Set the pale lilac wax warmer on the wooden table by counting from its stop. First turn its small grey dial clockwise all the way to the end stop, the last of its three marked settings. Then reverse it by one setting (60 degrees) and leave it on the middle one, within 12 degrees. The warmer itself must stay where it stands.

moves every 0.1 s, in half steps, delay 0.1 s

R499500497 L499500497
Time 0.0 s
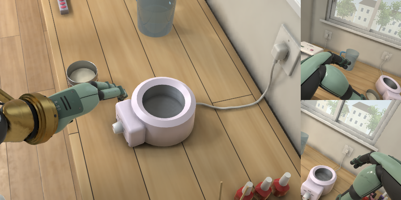C551 R481625349512588547588469535081t513490603i520589604m505590605e422581355 L416623432570547446438501421081t513510603i518411604m503411605e322595412

hold
Ri501500500
Rm501500500
Ri502500500m502500500
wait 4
R499500497501500503500t500501500i500499500m500499500
R496498498501494512500t500509501i500488501m500491500
R496498500501488523500t500512501i500485501m500488500
R495498502503484538500t500515501i500487500m500488500
R495498502501478550500t500512500i500496500m500488500
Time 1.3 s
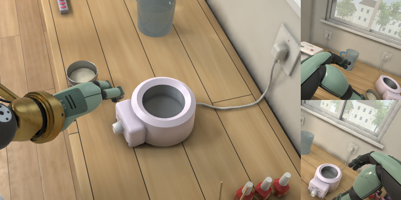C551 R479625349493588548589484542063t513501605i520575605m505579605e426580352 L415623432570547446438501421081t513510603i518411604m503411605e322595412

R496500500497476557500t500505500i500495500m500495500e563502479
R500502500495474561500t500504500m500495500
R505504498491474561500t500504500i500497500m500499500e569508466
R511508497487474559500t500513499i500495500m500495499e568512456
R521514495478474554500t500503500i500498500m500498500e573522455
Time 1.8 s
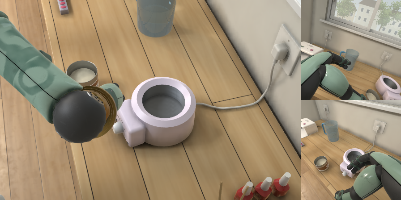C551 R478625349436569533571536561046t513511605i520570605m505571605e444581343 L416623432570547446438501421081t513510603i518411604m503411605e322595412

R531520492471474548500t500497500i500501500m500499500e579536460
R547528488461478532500i500502500e579550469
R559538486455480513500e575564478
R566544485454488489500e556560493
R566546485456496468500
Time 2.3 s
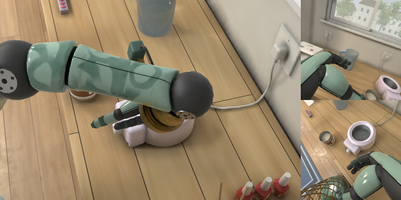C551 R492634344418557496548572551048t513509605i520570605m505570605e464595335 L416623432570547446438500421081t513510603i518411604m503411605e322595412

R557548489461502453500
R548548494469506443500
R537544499479512437500
R528544503485516434500
R517542507490518434500
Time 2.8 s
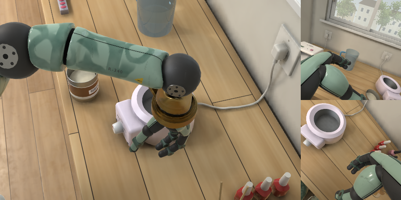C551 R506648343454587483583550527049t513509605i520570605m505570605e455591348 L416623432570547446438501421081t513510603i518411604m503411605e322595412

R508542511494520434500e428486560
R499542515500524435500e432488548
R493540519506526437500e444480516
R486532513506524449500
R482526504506522463500
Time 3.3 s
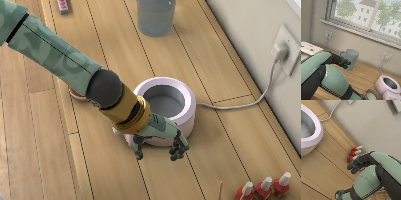C551 R508660348504599488600497507049t513509605i520570605m505570605e439584353 L416623433570547446438500421081t513510603i518411604m503411605e322595412

R482522504506518471500
R486522510509516471500
R479526523513520462500
R465532536522528453500
R455534542528532451500
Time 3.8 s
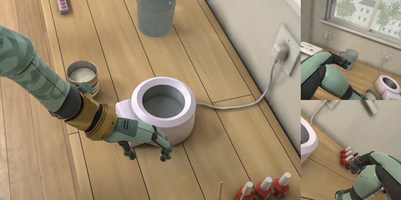C551 R503667354535594495592465484049t513509605i520570605m505570605e450585342 L416623432570547446438501421081t513510603i518411604m503411605e323595412

R450534544533534454500
R443532545538534457500
R438532545541534460500
R435530547543534469500
R434530549545534474500
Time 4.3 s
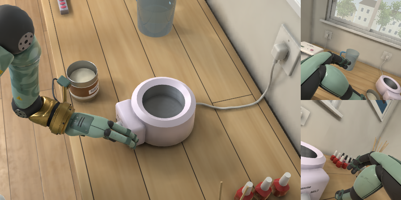C551 R488675367568573507562447442049t513509605i520570605m505570605e449605367 L416623432570547446439501421081t513510603i518411604m503411605e322595412

R443526545542532479500
R454522537537526485500
R472516528528520490500
R487512520519516494500
R497506510513510498500
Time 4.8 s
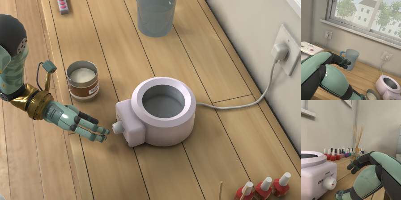C551 R478680377580560509538461416049t513509605i520570605m505570605e443616375 L415623433570547446438501421081t513510603i518411604m503411605e322595412

hold
R501500498
hold
R501500498t500503500i500498500m500498500
R513508500t500506500i500495500m500495500
R527516505497498501500
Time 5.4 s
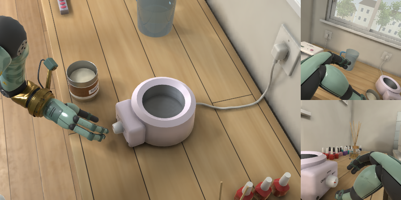C551 R478681378580559509537463415047t513510605i520569605m505569605e443617375 L415623432570547446438501421081t513510603i518411604m503411605e322595412

R533516506t500505500i500495500m500495500
R531514505t500504500i500495500m500495500
R524512501t500504500i500495500m500495500
R516508499t500504500i500495500m500495500
R509504500t500504500i500495500m500495500
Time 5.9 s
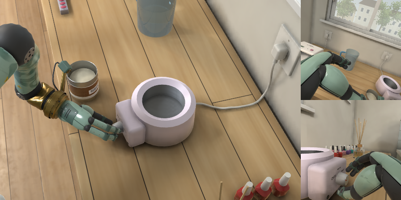C551 R486685380580560509538462416032t513517605i520561605m505561605e446620375 L416623432570547446438501421081t513510603i518411604m503411605e322595412

R503502499502500501500t500504500i500495500m500495500
R501500498t500504500i500495500m500495500
Rt500505500i500499500m500495500
Rt500505500m500495500
Rt500505500m501500500
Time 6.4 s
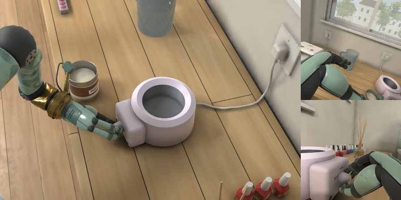C551 R487685380580560509538463415021t513522605i520557606m505555606e446620374 L415623432570547446438501421081t513510603i518411604m503411605e322595412

Rt500506498i500495499m500496498
Rt501515495i499490497m500492496
R501500498502500501500t502522491i498485495m499487494
R499500497504500502500
R500500496511500506500t502521492i498488496
R501498494520500508500t501515495i499490498m500492497
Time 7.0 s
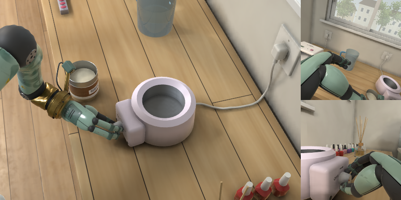C551 R487685380578561512539467414017t513525604i520555605m505553605e447619374 L416623433570547446438500421081t513510603i518411604m503411605e322595412

R501498494535500516500t502517495m500491497
R502500492545500521500t503520493i499489497m500490496
R502500492553500523500t504522492m499489496
R504502493553502523500t504524491i498489496m499489495
R504502493552502525500t503519494i498492498m499492497
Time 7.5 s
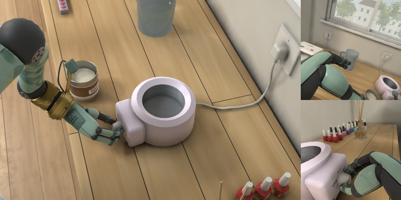C551 R487685380567564538540512409017t512523604i520553605m506553605e455608364 L415623432570547446438501421081t513510603i518411604m503411605e322595412

R502502492552500525500t503517494i498493498m499493497
R502502492553500523500
R502504492551500522500t504519494
R501504494543500520500i499492498m500492497
R500502496533500515500t504521493i499491497m500491496
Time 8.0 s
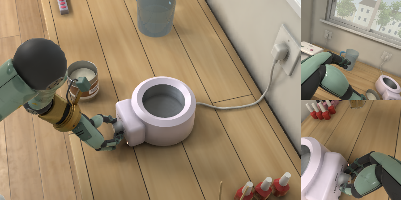C551 R487685379554552566532560427017t513523604i520554605m505553605e466604345 L416623432570547446438501421081t513510603i518411604m503411605e322595412

R499502497518500509500t504523492i499489497m500490496
R499500497505500503500t504524491i498489496
Ri498489496
Rt503519493i498491497m499492496
Rt503517495i499492498m499493497
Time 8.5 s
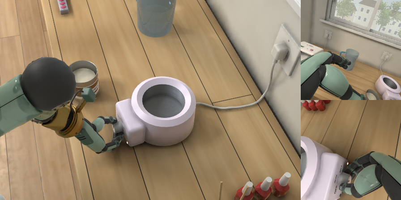C551 R487685379552548570530567432017t513524604i520554605m505553605e468604341 L416623432570547446438500421081t513510603i518411604m503411605e322595412

hold
Rm500493497
R500500496
hold
hold
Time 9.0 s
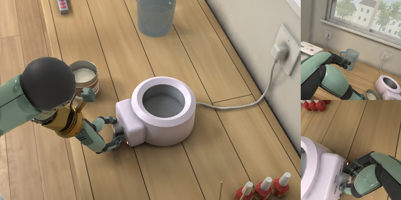C551 R487685379552548570530567432017t513523604i520554605m505553605e468604340 L416623432570547446438501421081t513510603i518411604m503411605e322595412

Rt503515496i499493498m500494498
Rt501506498i499497499m500497499
R499500497498500499500t500499500i500501500m500501500
R499500497493500496500t500498500i500502500m500502500
R498498499484500492500t500498500i500503500m500503500
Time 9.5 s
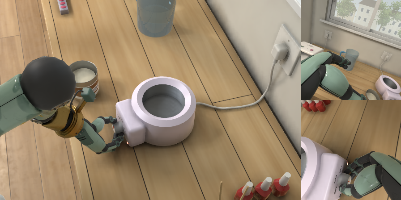C551 R487685379553549569531565430021t512521605i520555605m505554605e468604342 L416623432570547446438501421081t513510603i518411604m503411605e322595412

R497496501471500487500t500497500i500504500m500504500
R496496503454500480500t500494500i500507500m500507500
R495498504441500474500t500495500m500506500
R495498504436500471500t500498500
R495498504436500471500i500502500m500502500
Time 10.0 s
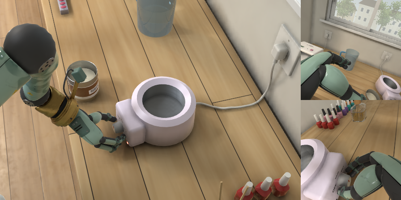C551 R487685379564563543540521411034t512515605i520562605m505561605e456605361 L416623432570547446439500421081t513510603i518411604m503411605e322595412

R495500504436500471500
R496500503440500473500
R497502501451500477500
R498502499465498484500
R498500499481498493500i500499500
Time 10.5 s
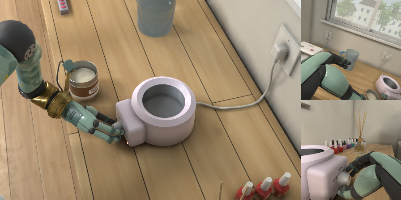C551 R487685380578561512539467414034t512516605i520563605m505562605e445619374 L415623433570547446438501421081t513510603i518411604m503411605e322595412

R499500497495500497500
hold
hold
R501498498t500505500i500496500m500496500
R503498499i500495500m500495500
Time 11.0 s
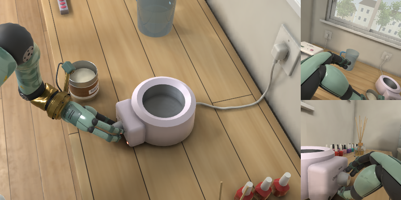C551 R487685380579560510538464415032t512517605i520561605m505562605e445619375 L415623432570547446438501421081t513510603i518411604m503411605e322595412

R501498498503502499500t500505500i500495500m500495500
Rt500505500i500495500m500495500
R499500497500500500500t500505500i500495500m500495500
Rt501500500i500495500m500495500
Rt500499500i500499500m500495500
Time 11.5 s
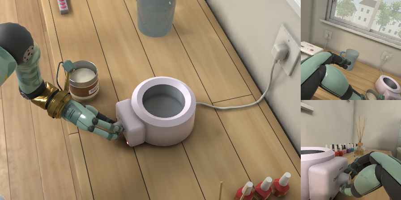C551 R487685380579560510537464414020t512522605i521555606m505554606e445619375 L415623432570547446438501421081t513510603i518411604m503411605e322595412

Rt501507498i499497499m500498499
Rt501517495i498493497m500495497
R500502500502500501500t502524492i498490496m500492495
R501500498t502518495i499492498m500493497
R500500496504500502500t502517495i499491498
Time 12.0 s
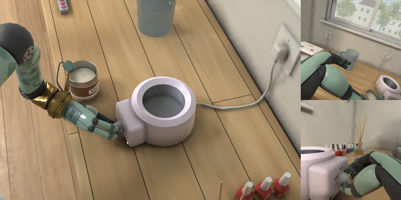C551 R487685380579560510538465414017t512524604i520554605m505553605e445619375 L415623432570547446438500421081t513510603i518411604m503411605e322595412

R500498496512500504500
R500498496522500509500
R503500495535500516500
R504500493543500520500
R502500492548500521500t503519494i498490497m499492497
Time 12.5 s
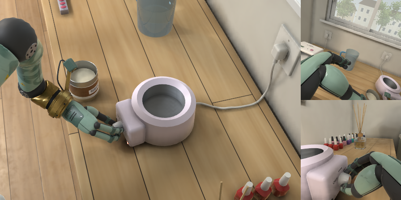C551 R487685380573564526540491409017t511523604i520553605m506553605e450612370 L415623432570547446438501421081t513510603i518411604m503411605e322595412

R502500492550500521500t505522493m499491496
R504502493549500523500t505523492i498489497m499490496
R504502493547500522500i498489496
R502502492548500521500t505524491i498488496m500490495
R503502495548500521500
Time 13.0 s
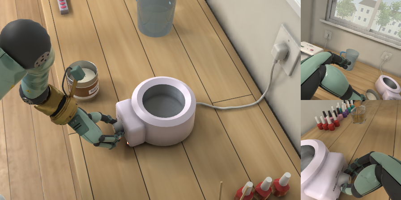C551 R487685379560558555537541416017t511523604i520553605m505553605e459603356 L415623432570547446438501421081t513510603i518411604m503411605e322595412

R503504495548500521500
R501504494548500521500
R500502496538498518500
R499502497528498512500
R499500497515500506500
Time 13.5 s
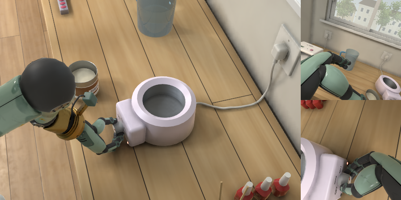C551 R487685379551543575527574439017t512524604i520553605m506553605e469605337 L416623432570547446438501421081t513510603i518411604m503411605e322595412

R498500499504500502500
hold
hold
R498498499489500494500
R498496499478500491500
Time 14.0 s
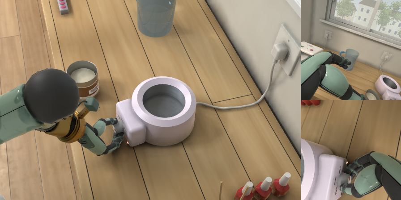C551 R487685379551544574527573438017t512524604i520553605m506553605e469604338 L416623432570547446438501421081t513510603i518411604m503411605e322595412

R497496501465500484500
R496496503455500479500
R496496503451500477500
R498498504450500479500
R498498504450500479500
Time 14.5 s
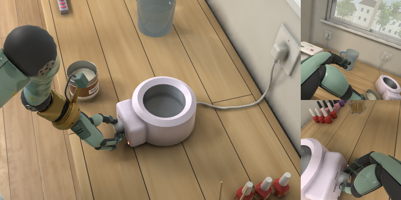C551 R487685379561559553538537415017t513525604i520554606m506554605e458603358 L416623432570547446438500421081t513510603i518411604m503411605e322595412

R496498503450500479500
R496498503450500479500
R496500503450500479500
R496500503451500477500
R497500501453500478500
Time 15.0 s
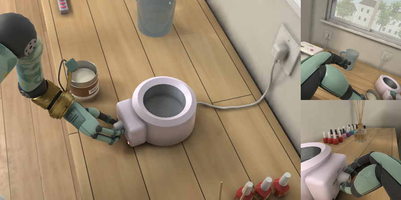C551 R487685380574563523540486409017t514525604i520555606m506554605e447613372 L416623432570547446438501421081t513510603i518411604m503411605e322595412

R497500501462500482500
R498500499472500488500
R497500496485500494500
hold
Rt501522492i498486495m499489495
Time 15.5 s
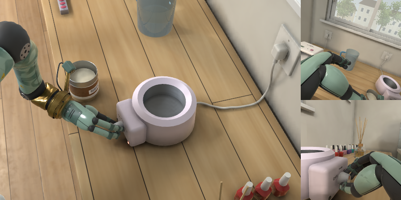C551 R487685380580560509538462415017t515524604i520555606m506553605e443620376 L416623433570547446438500421081t513510603i518411604m503411605e322595412

hold
R499500497t500517495i499490497m499492497
Rt500506498i499497499m500498499
Rt500499500i500501500m501501500
Rt500498500i499502500m501503500
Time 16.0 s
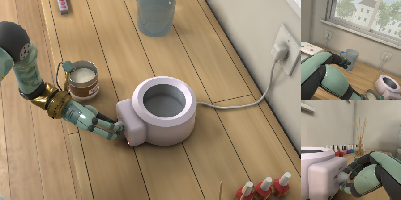C551 R487685380580560509538463415019t515523604i521555606m505554605e443620376 L415623432570547446438501421081t513510603i518411604m503411605e322595412

Rt500497500i500503500m501504500
Rt500496500i500504500m500504500
Rt499491500i500509500m500509500
Rt499493500i500507500m500507500
Rt499496500
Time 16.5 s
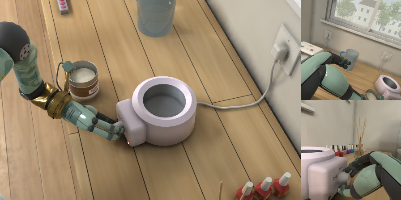C551 R487685380580560509538463415035t514515604i520564606m506563605e443620376 L416623432570547446438501421081t513510603i518411604m503411605e322595412

Rt499499500i500501499
R499498497
R497498496
R496498495
R486492493
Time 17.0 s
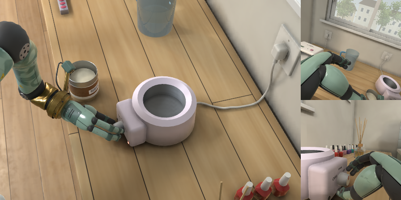C551 R486685380580560509538463415038t513514604i520565605m506564605e443619376 L415623432570547446438501421081t513510603i518411604m503411605e322595412

R474484489
R462474482
R450466479
R446456474
R448452470
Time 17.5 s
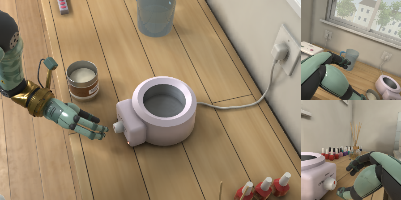C551 R475677376580560509538463415038t513514604i520565605m506564605e438611375 L415623432570547446438501421081t513510603i518411604m503411605e322595412

R459460474
R472470481
R488484489
R498496495
hold
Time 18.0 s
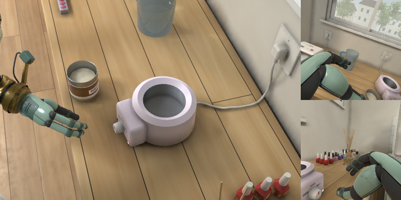C551 R468670372580560509538463415038t513514604i520565605m506564605e435605373 L415623432570547446438501421081t513510603i518411604m503411605e322595412

hold
hold
hold
hold
hold
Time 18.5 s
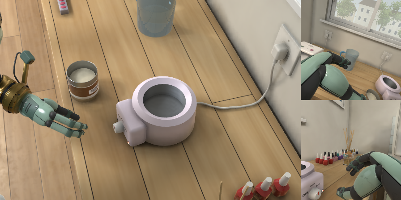C551 R468670372580560509537463415038t513514604i520565605m506564605e435605373 L415623432570547446438501421081t513510603i518411604m503411605e322595412

hold
hold
hold
hold
hold
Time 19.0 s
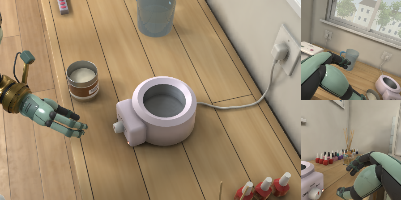C551 R468670372580560509538463415038t513514604i520565605m506564605e435605373 L415623432570547446438501421081t513510603i518411604m503411605e322595412

hold
hold
hold
hold
hold
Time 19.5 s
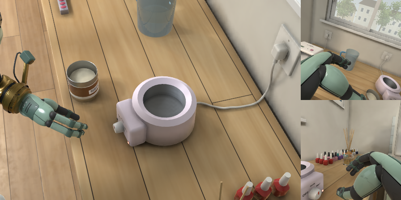C551 R468670372580560509538463415038t513514604i520565605m506564605e435605373 L415623432570547446438501421081t513510603i518411604m503411605e322595412

done
